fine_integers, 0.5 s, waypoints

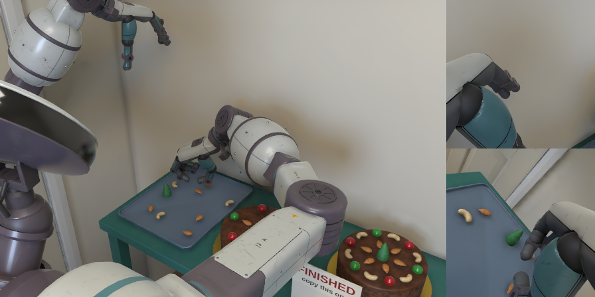R 789 205 909, 9 8 -99, -31 95 5, 9, tips 24 37 134, 26 79 136, 9 54 92. L 790 345 1289, 22 -1 -98, -97 12 -22, 119, tips 22 14 152, 30 -130 154, 6 -130 154. Camera -131 -520 1726, 71 48 -52, 55 -84 -2
78895,20532,90894,-4698,30018,1062,900,2394,3743,13368,2606,7942,13553,886,5424,9245,79039,34481,128909,-19701,22236,-2277,11900,2151,1368,15190,2990,-12967,15357,580,-13018,15447

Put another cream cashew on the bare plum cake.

80584,30120,87775,-5342,29544,1142,867,2401,3840,13363,2547,7890,13541,887,5425,9257,79022,34481,128931,-19698,22237,-2301,11900,2153,1368,15190,2990,-12965,15358,580,-13014,15448
